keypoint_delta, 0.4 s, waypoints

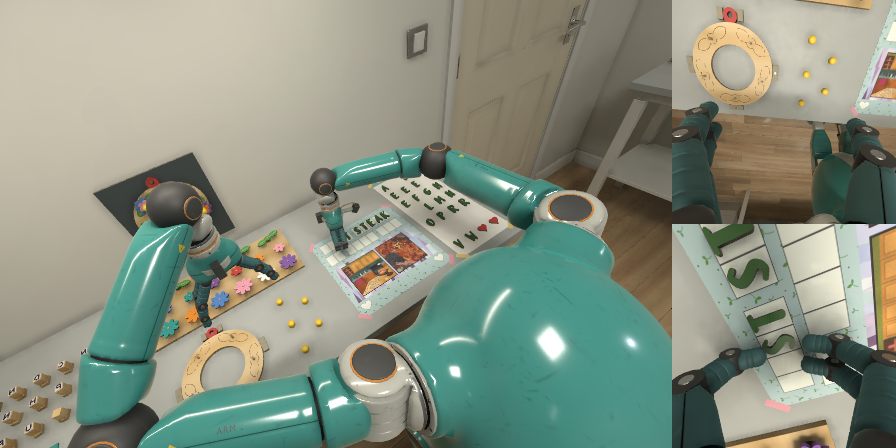R -112 709 655, 1 100 -1, 24 -1 -97, 32, tips 0 -25 130, 12 24 131, -12 23 130. L -274 482 332, 1 100 0, 83 -1 56, 126, tips 0 75 145, 12 -74 147, -12 -74 147. Base. Camera 717, -12 69 71, 99 17 0

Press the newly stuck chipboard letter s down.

R508505486500500505502500496t500500500i500500500m500500500 L501500499498501501499499501 B500500500
